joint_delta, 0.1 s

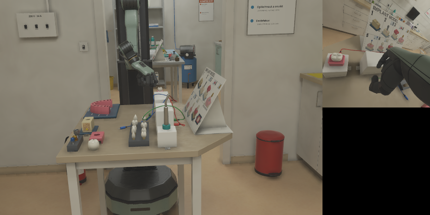R joints 5 -1 121 32 -103 -47, 452 87 154, -9 0 -100, 55 83 -5, 17, tips 22 31 129, 23 82 130, 8 52 89, -13 48 79. Torso joints 825. Base. Camera 2355 93 550, -96 4 -26, 5 100 -3

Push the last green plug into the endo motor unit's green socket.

R554505430512589571499t500500499i500500500m500500500r500500500 B500500500
